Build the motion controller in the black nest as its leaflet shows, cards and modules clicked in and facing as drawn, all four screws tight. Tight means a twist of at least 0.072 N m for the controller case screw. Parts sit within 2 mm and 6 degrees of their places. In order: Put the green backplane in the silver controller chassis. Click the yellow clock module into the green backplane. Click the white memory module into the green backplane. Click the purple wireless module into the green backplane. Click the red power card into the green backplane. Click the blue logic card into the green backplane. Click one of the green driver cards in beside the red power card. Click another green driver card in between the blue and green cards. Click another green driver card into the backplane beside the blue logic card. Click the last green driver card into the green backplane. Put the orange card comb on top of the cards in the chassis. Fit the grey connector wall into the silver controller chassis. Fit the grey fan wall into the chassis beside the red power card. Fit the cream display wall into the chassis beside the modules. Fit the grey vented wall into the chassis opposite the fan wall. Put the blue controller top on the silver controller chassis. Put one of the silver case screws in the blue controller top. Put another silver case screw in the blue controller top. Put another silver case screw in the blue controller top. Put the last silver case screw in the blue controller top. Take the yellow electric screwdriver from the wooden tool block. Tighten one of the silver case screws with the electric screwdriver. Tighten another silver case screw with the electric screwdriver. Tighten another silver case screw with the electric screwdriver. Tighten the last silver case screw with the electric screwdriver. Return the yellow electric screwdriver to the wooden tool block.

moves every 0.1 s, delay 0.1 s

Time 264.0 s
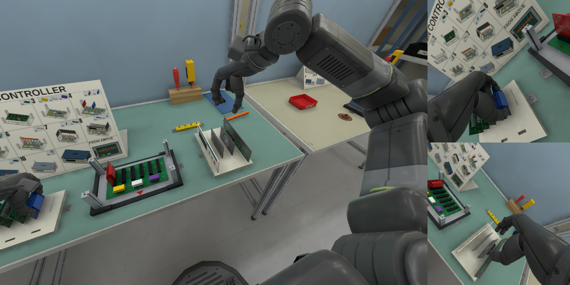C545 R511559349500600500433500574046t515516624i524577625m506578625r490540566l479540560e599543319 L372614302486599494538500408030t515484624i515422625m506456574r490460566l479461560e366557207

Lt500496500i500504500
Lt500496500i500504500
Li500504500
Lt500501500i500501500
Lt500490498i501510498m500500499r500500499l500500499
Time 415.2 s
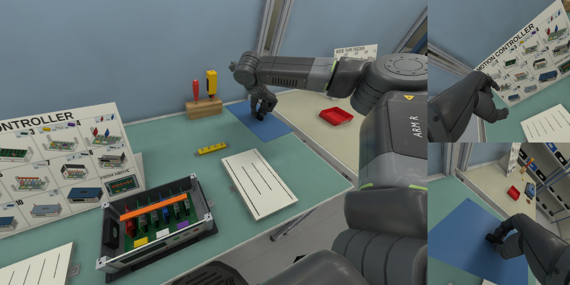C545 R547590384500600500589501546009t515534624i524558626m506558625r489542556l478542551e587533323 L374558275500600500540500408030t515485624i515422626m506456574r490460566l478462559e370550186

B437509499
B440509499
B445508500
B452507500
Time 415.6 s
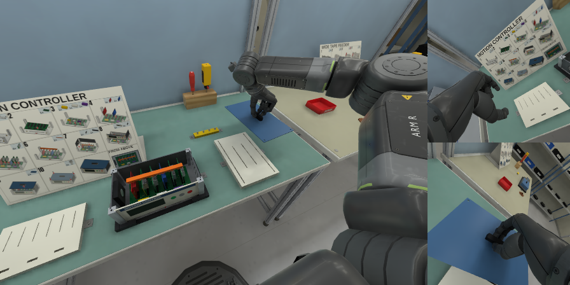C544 R547590384500600500589500546009t515534624i524558626m506558625r489542556l478542551e586533325 L374558275500600500540500408030t515485624i515422626m506456574r490460566l478462559e369550188

B460505500
B470504499
B482502499
hold
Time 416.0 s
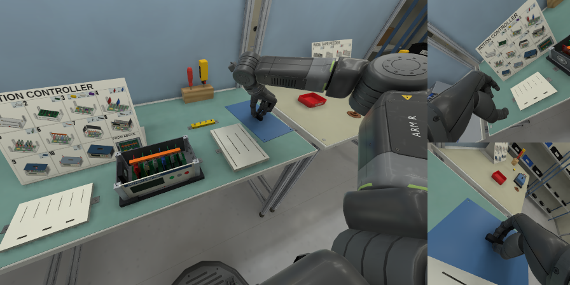C544 R547590385500600500589500546009t515534624i524558626m506558625r489542556l478542551e586533326 L374558276500600500540500408030t515485624i515422626m506456574r490460566l478462559e369550188

hold
hold
hold
hold
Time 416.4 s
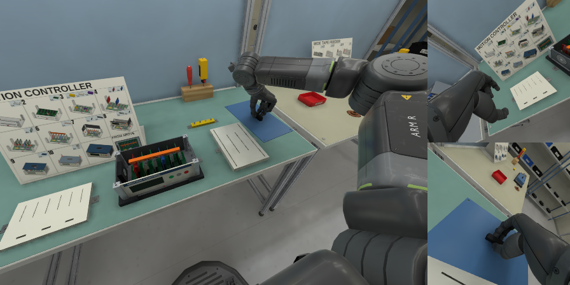C545 R547591384500600499589500546009t515534624i524558626m506558625r489542556l478542551e587533323 L374559275500600500540500408030t515485624i515422626m506456574r490460566l478462559e370550186

R501496497
hold
hold
R500497500
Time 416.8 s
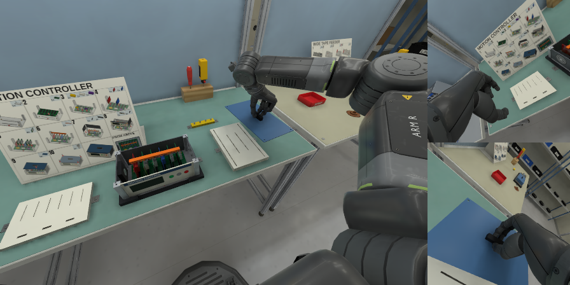C545 R547590384500600500589500546009t515534624i524558626m506558625r489542556l478542551e587533324 L374558275500600500540500408030t515485624i515422626m506456574r490460566l478462559e370550187

R499490499500499500500
R495482497500497500500
R480482490500491500500
R464488483500485500500
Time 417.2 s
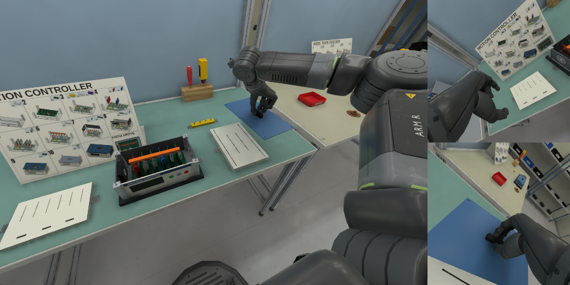C545 R544586382500600500586501551009t515534624i524558626m506558625r489542556l478542551e586531323 L374558275500600500540500408030t515485624i515422626m506456574r490460566l478462559e370550187

R450495478501479500500e486493504
R445502475501476500500e482492505
R442505474500474500500e479493506
R442506474500474500500e477495507
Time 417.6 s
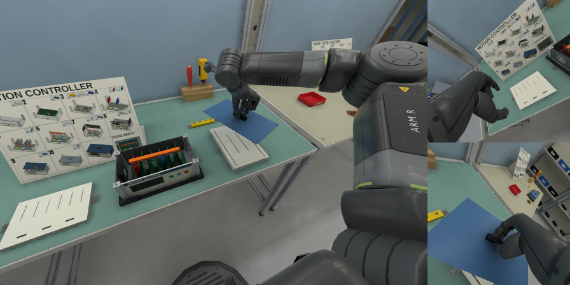C545 R522586373500600500565500576009t515534624i524558626m506558625r489542556l478542551e579528326 L374558275500600500540500408030t515485624i515422626m506456574r490460566l478462559e370550187

R442506474500474501500e473498508
R443506474500474501500e472498507
R443506474500474501500e470500507
R443505474500474500500e468499506
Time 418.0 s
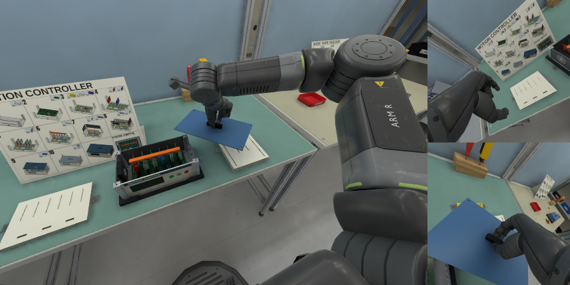C545 R497589363500600501532499595009t515534624i524558626m506558625r489542556l478542551e567527329 L374558275500600500540500408030t515485624i515422626m506456574r490460566l478462559e370550187

R442505474500474500500e466499505
R443506474500474501500e465502504
R442506474500474501500e464504503
R443506474501474501500e463504501
